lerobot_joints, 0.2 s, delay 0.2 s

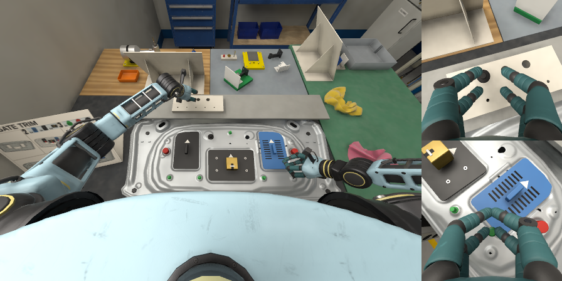R joints -21 113 -46 127 76 9 74, 286 -332 50, 36 41 -84, 75 -66 0, 0, tips 19 -6 130, 19 6 130, -19 12 131, -19 -11 131. L joints 48 26 -60 77 -144 55 -60, 642 113 81, 57 -18 -80, -29 -96 1, 28, tips 18 22 131, 19 -22 131, -19 -22 131, -19 22 131. Torso joints 916. Base. Head 0 64. Camera 115 -2 634, 43 0 -90, 0 -100 0
{"right_j1.pos": -20.7, "right_j2.pos": 112.7, "right_j3.pos": -46.2, "right_j4.pos": 127.2, "right_j5.pos": 76.1, "right_j6.pos": 8.9, "right_j7.pos": 73.8, "right_grip.pos": 0, "right_thumb_x.pos": 18.5, "right_thumb_y.pos": -5.6, "right_thumb_z.pos": 130.0, "right_index_x.pos": 18.6, "right_index_y.pos": 5.8, "right_index_z.pos": 129.9, "right_middle_x.pos": -18.6, "right_middle_y.pos": 11.5, "right_middle_z.pos": 131.2, "right_ring_x.pos": -18.6, "right_ring_y.pos": -10.7, "right_ring_z.pos": 131.3, "left_j1.pos": 48.3, "left_j2.pos": 26.3, "left_j3.pos": -60.2, "left_j4.pos": 76.7, "left_j5.pos": -144.1, "left_j6.pos": 55.3, "left_j7.pos": -60.5, "left_grip.pos": 25, "left_thumb_x.pos": 18.3, "left_thumb_y.pos": 22.1, "left_thumb_z.pos": 131.0, "left_index_x.pos": 18.6, "left_index_y.pos": -21.9, "left_index_z.pos": 131.1, "left_middle_x.pos": -18.6, "left_middle_y.pos": -22.3, "left_middle_z.pos": 131.1, "left_ring_x.pos": -18.6, "left_ring_y.pos": 22.2, "left_ring_z.pos": 130.9, "t1.pos": 915.9, "forward.pos": 0.0, "left.pos": 0.0, "turn_left.pos": 0.0, "pan.pos": 0.1, "tilt.pos": 64.2}

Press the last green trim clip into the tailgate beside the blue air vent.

{"right_j1.pos": -29.5, "right_j2.pos": 116.3, "right_j3.pos": -49.1, "right_j4.pos": 122.1, "right_j5.pos": 66.4, "right_j6.pos": 21.7, "right_j7.pos": 80.5, "right_grip.pos": 0, "right_thumb_x.pos": 18.5, "right_thumb_y.pos": 1.2, "right_thumb_z.pos": 126.9, "right_index_x.pos": 18.6, "right_index_y.pos": -4.9, "right_index_z.pos": 124.8, "right_middle_x.pos": -18.6, "right_middle_y.pos": -3.3, "right_middle_z.pos": 124.8, "right_ring_x.pos": -18.6, "right_ring_y.pos": 4.3, "right_ring_z.pos": 124.5, "left_j1.pos": 51.4, "left_j2.pos": 20.4, "left_j3.pos": -59.8, "left_j4.pos": 65.4, "left_j5.pos": -146.5, "left_j6.pos": 53.5, "left_j7.pos": -58.5, "left_grip.pos": 25, "left_thumb_x.pos": 18.3, "left_thumb_y.pos": 22.1, "left_thumb_z.pos": 131.0, "left_index_x.pos": 18.6, "left_index_y.pos": -22.0, "left_index_z.pos": 131.0, "left_middle_x.pos": -18.6, "left_middle_y.pos": -23.2, "left_middle_z.pos": 131.0, "left_ring_x.pos": -18.6, "left_ring_y.pos": 23.0, "left_ring_z.pos": 130.8, "t1.pos": 916.5, "forward.pos": 0.1, "left.pos": -0.1, "turn_left.pos": 0.0, "pan.pos": 0.1, "tilt.pos": 64.2}
